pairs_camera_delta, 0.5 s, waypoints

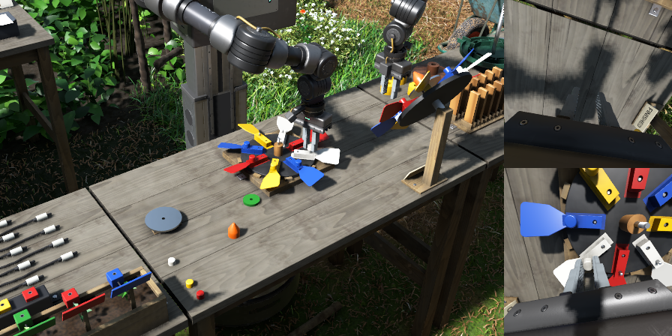R 176 -68 1854, 1 81 59, -77 -37 52, 18. L 440 -243 1974, 0 81 59, 61 47 -64, 32. Base. Camera 1119, 0 -81 -59

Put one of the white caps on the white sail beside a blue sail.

R: position x=+0 y=+8 z=+6 grip=-18 | base forward=+0 left=+0 turn_left=+0.0
